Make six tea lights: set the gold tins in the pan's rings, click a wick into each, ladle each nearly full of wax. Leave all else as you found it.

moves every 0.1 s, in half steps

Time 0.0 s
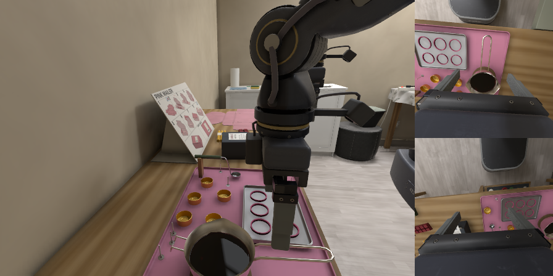C520 R571542396500600500480500402110e639444402 L526558314500600500481500402110e577456274

R502498499 L502498499
B501497500
B503489500
B505478500
B507468500
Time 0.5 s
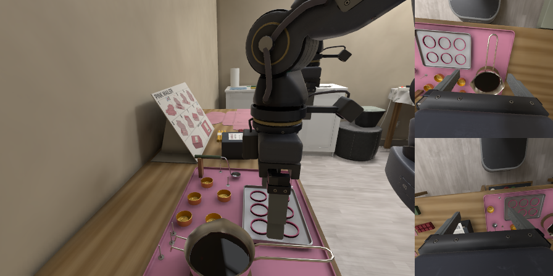C520 R570542400500600500480500402110e638444407 L526558319500600500481500402110e577456279

B510458500
B512451499
B513443499
B514439500
B515438500
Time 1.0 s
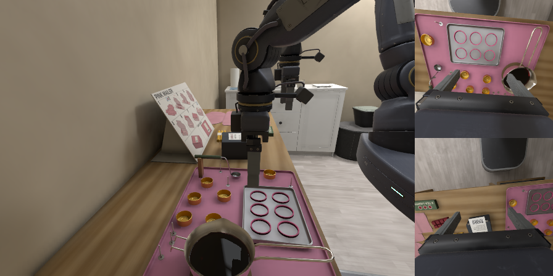C520 R569542433500600500480500402110e638444435 L525558352500600500481500402110e576456308

B515437499
B515439499
B514442500
B512447500
B511454500
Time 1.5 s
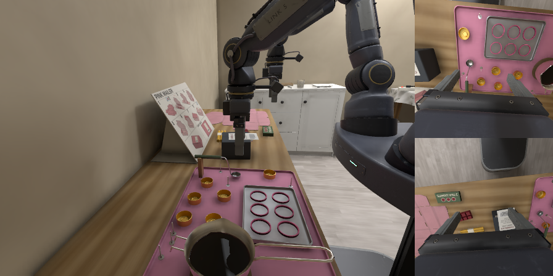C520 R568542467500600500480500402110e636444469 L524558385500600500480500402110e575456342

B509463500
B507472500
B504482499
B502492499
hold
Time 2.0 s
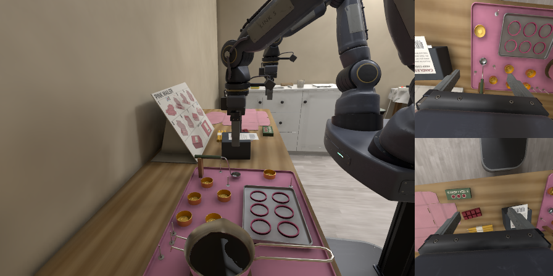C520 R568542478500600500480500402110e636444483 L523558397500600500480500402110e574456355

hold
hold
hold
hold
hold
hold
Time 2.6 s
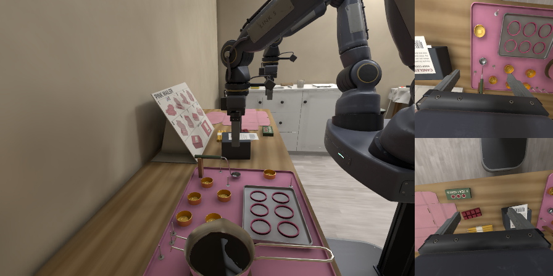C520 R568542477500600500480500402110e636444483 L523558396500600500480500402110e574456356

L493504497500508500460
L484510494500518500460
L476516489500526500460
L471518488500530500500
L469518489501532502500
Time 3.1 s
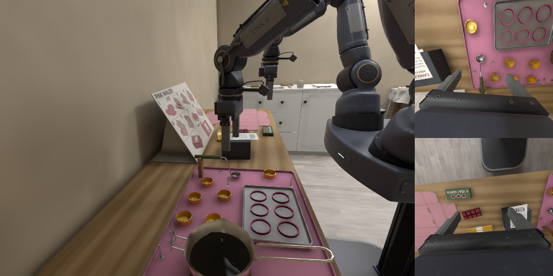C520 R568542477500600500480500402110e636444483 L518561395501600500463500407096e569459355

L469520489501534502460
L468520488500536500468
L469520489500534500500
L469518489501532502500
L471518488501532502500
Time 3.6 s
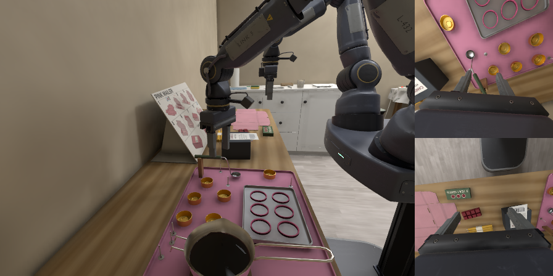C520 R568542477500600500480500402110e636444483 L509567392500600500435500424049e563466353

L471522488500534500500
L472524490500534500500
L475526490498534501500
L478530493499534503500
L482534495501534502500
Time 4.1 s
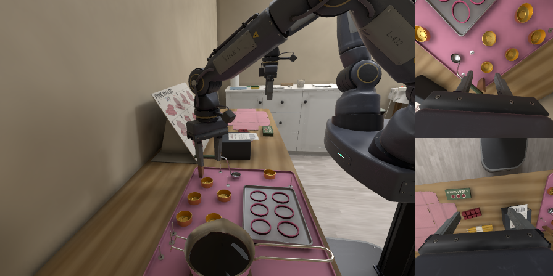C520 R568542477500600500480500402110e636444483 L502573389500600500416500446050e556474352

L488534496500534500500
L494532494500530500500
L499528498501526502500
L502520499501516502500
L502510499500510500500
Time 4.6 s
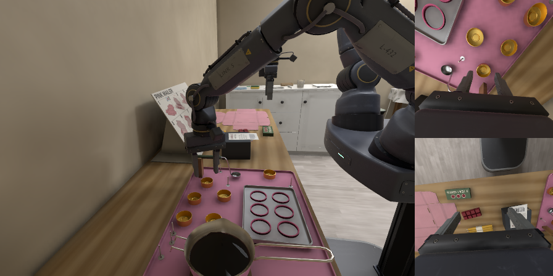C520 R568542477500600500480500402110e636444483 L499583388500600500404500473050e552480350

L502504499
hold
hold
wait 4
L503496501
hold
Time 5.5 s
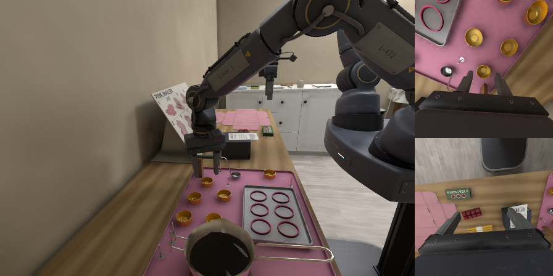C520 R568542477500600500480500402110e636444483 L499583388500600500403500475050e552480351

hold
hold
L504514499500500500497
L504528499
L503532501
L500526500
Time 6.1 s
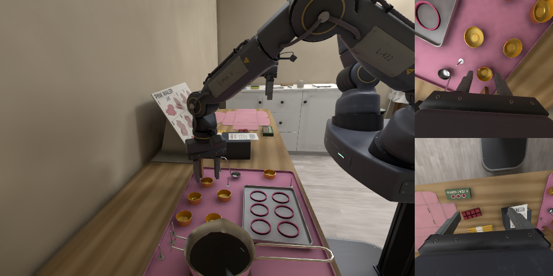C520 R568542477500600500480500402110e636444483 L499588389500600500403500475046e551483351

L502516499
L502506499500500500497
hold
L502498499501500502497
hold
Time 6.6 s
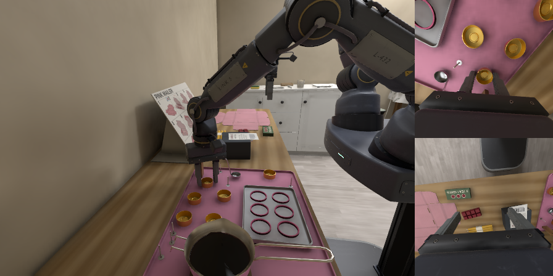C520 R568542477500600500480500402110e636444483 L499590389500600500403500475041e550484352

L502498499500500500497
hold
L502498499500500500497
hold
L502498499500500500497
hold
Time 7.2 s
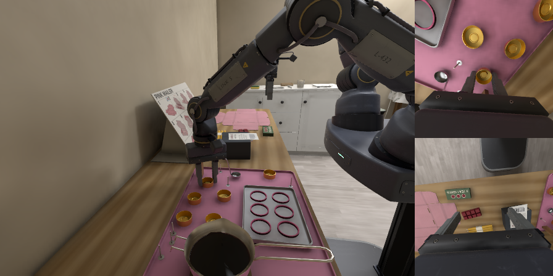C520 R568542477500600500480500402110e636444483 L499590388500600500403500475035e550484351

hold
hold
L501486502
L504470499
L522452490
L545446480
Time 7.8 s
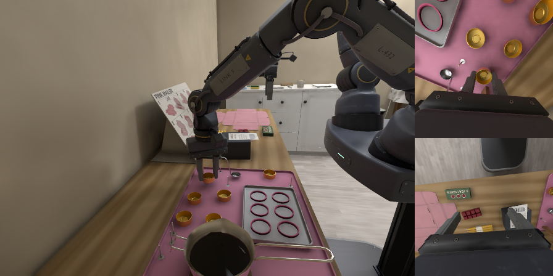C520 R568542477500600500480500402110e636444483 L501585388500600500403500475035e553479350

L567456471
L585474461
L591490457
L592498458500500500508
L594500457
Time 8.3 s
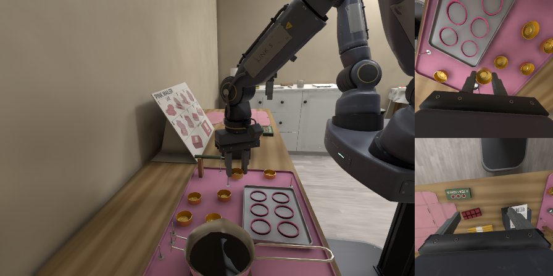C520 R568542477500600500480500402110e636444483 L521578379499600500403500475035e566464342

L594500457499500498500
L592506458499500498508
L587514462
L563520473
L539524484
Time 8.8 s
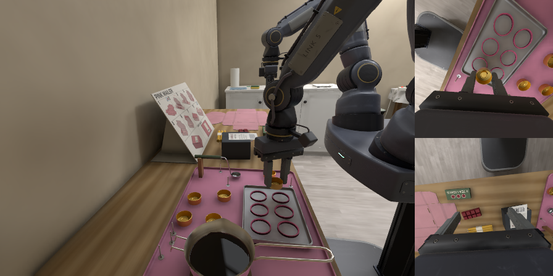C520 R568542477500600500480500402110e636444483 L545581369500600500403500475035e575457337

L521522491
L507514496
L502506499
hold
hold
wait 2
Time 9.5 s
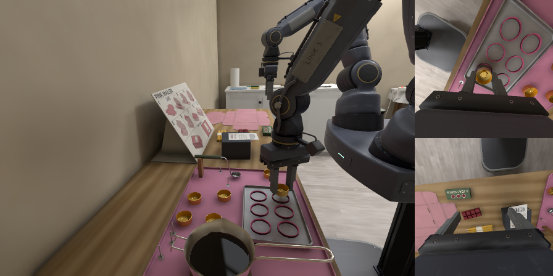C520 R568542477500600500480500402110e636444483 L548585367500600500403500475035e574458338

L502508499
L503518498
L503520498
L503516501500500500510
hold
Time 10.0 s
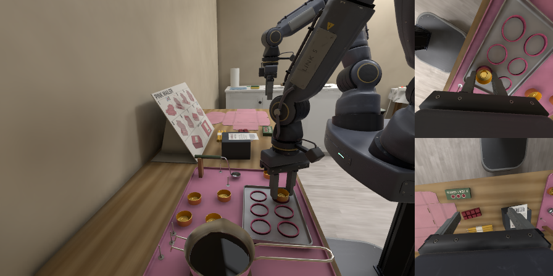C520 R568542477500600500480500402110e636444483 L549589367500600500403500475035e570460340

L500502500
hold
hold
hold
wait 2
L503484501
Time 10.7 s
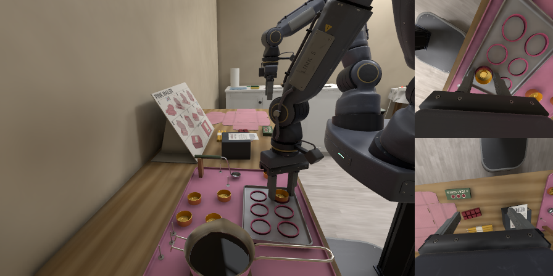C520 R568542477500600500480500402110e636444483 L549589367500600500403500475045e570460340

L503470508501500502505
L504470538e512490507
L504478576e495498532
L505488595
L507496598
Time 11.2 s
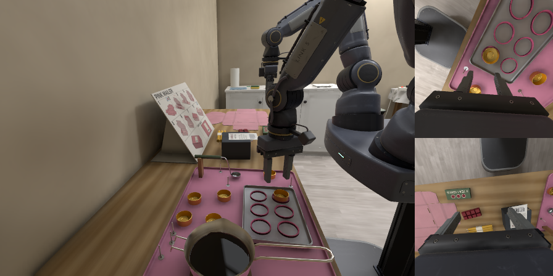C520 R568542477500600500480500402110e636444483 L549583381500600500403500475050e571458346

L506498585
L505498562
L504498538
L503500519
L501500509
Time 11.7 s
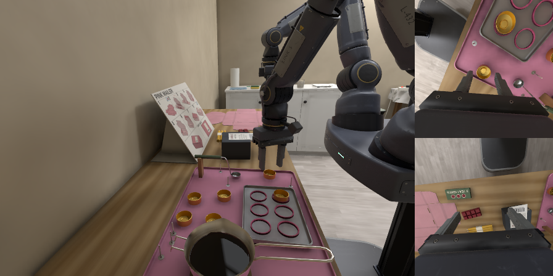C520 R568542477500600500480500402110e636444483 L550583396500600500403500474050e569460356

hold
hold
hold
hold
L501512497500500500497
L501526497
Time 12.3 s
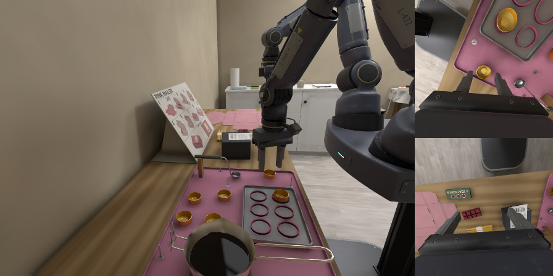C520 R568542477500600500480500402110e636444483 L549584397500600500403500475050e568461357

L502530499
L502526499500500500497
L502518499
hold
hold
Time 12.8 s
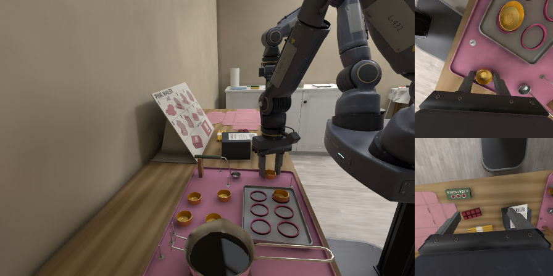C520 R568542477500600500480500402110e636444483 L549590397500600500403500475044e565464360

L502498499500500500497
hold
L502498499500500500497
hold
L502498499500500500497
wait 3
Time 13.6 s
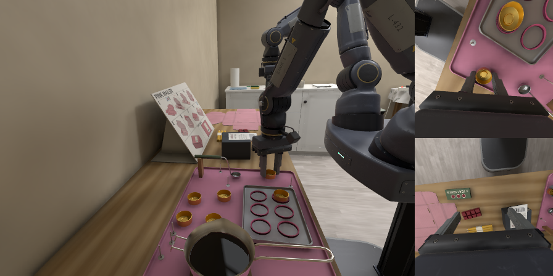C520 R568542477500600500480500402110e636444483 L549590397500600500403500475037e565464360

L501486497
L496472491
L480472463
L462482432
L450490413
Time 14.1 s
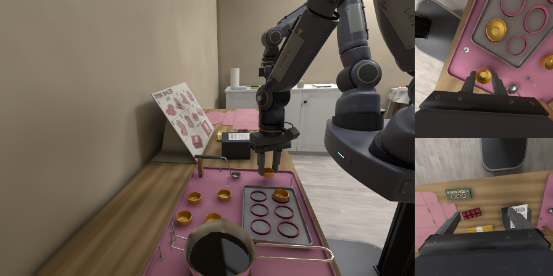C520 R568542477500600500480500402110e636444483 L545585389500600500403500475037e567462351

L451496410
L458498422
L467498443
L479498464
L491500482
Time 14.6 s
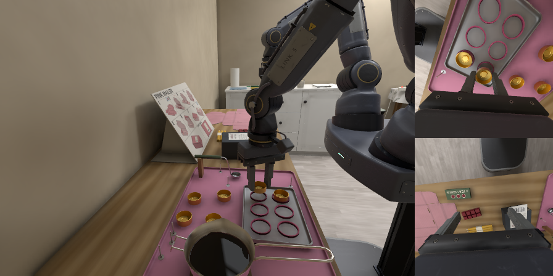C520 R568542477500600500480500402110e636444483 L535585371500600500403501475037e568463338

L497500492
hold
L502498499
hold
hold
L503508501
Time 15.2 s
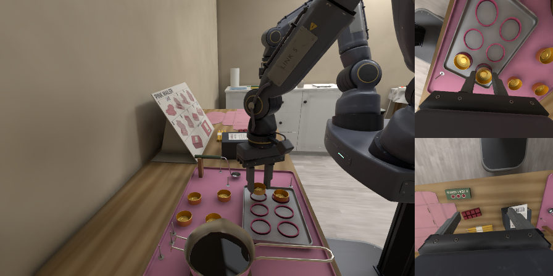C520 R568542477500600500480500402110e636444483 L534585370500600500403500475037e568463337

L503518501
L503522501
L500516500499500503508
L500508500
hold
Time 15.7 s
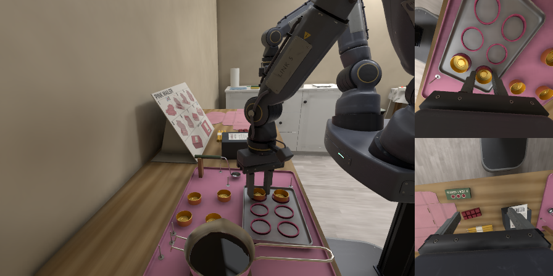C520 R568542477500600500480500402110e636444483 L534589370499600500403499475037e565465339

hold
hold
hold
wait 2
L502488499
L497476499500500500505
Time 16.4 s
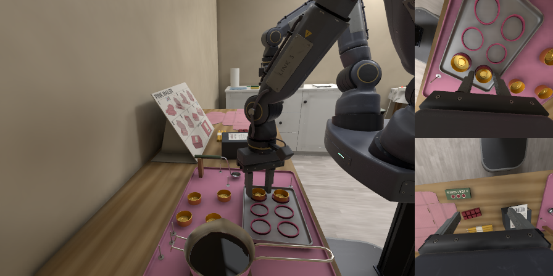C520 R568542477500600500480500402110e636444483 L534588370499600500403499475045e566465339

L471472503
L440474503
L423484503
L421494504
L434498505
